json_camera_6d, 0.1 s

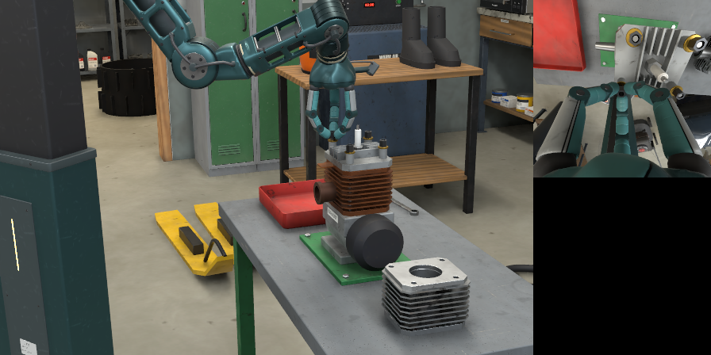R 135 -96 1646, 3 96 29, -16 30 -94, 10, tips 0 -14 152, 11 6 153, -12 7 151. Base. Camera 664, -3 -95 -30
{"arm": {"position": [0.135, -0.096, 1.646], "rotation": [0.986, 0.019, -0.164, -0.162, 0.295, -0.942], "gripper": 0.010, "thumb": [0.000, -0.014, 0.152], "index": [0.011, 0.006, 0.153], "middle": [-0.012, 0.007, 0.151]}, "base": [0.000, 0.000, 0.000]}

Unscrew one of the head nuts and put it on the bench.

{"arm": {"position": [0.135, -0.095, 1.646], "rotation": [0.900, 0.102, -0.424, -0.435, 0.276, -0.857], "gripper": 0.013, "thumb": [0.000, -0.016, 0.152], "index": [0.012, 0.007, 0.153], "middle": [-0.013, 0.008, 0.151]}, "base": [0.000, 0.000, 0.000]}
